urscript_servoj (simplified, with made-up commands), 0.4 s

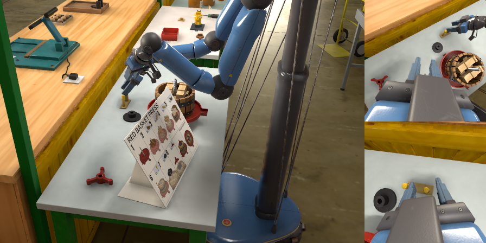R joints -6 19 61 12 -44 -20, 665 -125 828, 57 20 -79, 33 -94 0, 53. L joints 13 9 121 30 -104 -39, 534 209 1076, 46 -39 -80, -65 -76 0, 26. Torso joints 765. Base. Camera 137 1609 1761, 11 -84 -53, -99 -15 3
right: servoj([-0.0997, 0.3311, 1.0639, 0.2112, -0.7661, -0.3441])
right: rq_move(111)
left: servoj([0.2261, 0.1580, 2.1181, 0.5215, -1.8134, -0.6820])
left: rq_move(184)
set_torso([0.765])
set_base([0.000, 0.000, 0.0000])

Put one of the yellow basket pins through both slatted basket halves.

right: servoj([-0.1000, 0.3314, 1.0641, 0.2103, -0.7663, -0.3426])
right: rq_move(219)
set_base([0.000, 0.000, 0.0002])
